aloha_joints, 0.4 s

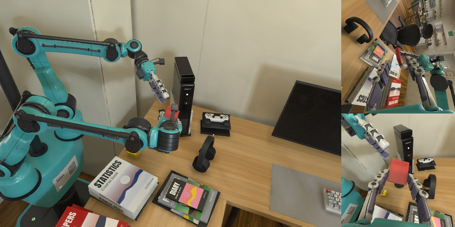R joints -12 38 94 61 95 -69, 593 171 398, -27 84 -48, 93 10 -35, 54. L joints 32 -10 100 58 67 8, 531 251 435, 74 -46 -49, 37 -33 87, 45. Torso joints 57. Camera 825 -542 1096, -23 71 -67, 94 34 5
[0.552, -0.167, 1.740, 1.013, 1.173, 0.145, 0.39, -0.210, 0.662, 1.648, 1.073, 1.659, -1.212, 0.47, 0.057]

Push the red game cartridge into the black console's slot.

[0.472, -0.100, 1.819, 1.002, 1.106, 0.194, 0.39, -0.210, 0.662, 1.648, 1.073, 1.659, -1.212, 0.36, 0.057]
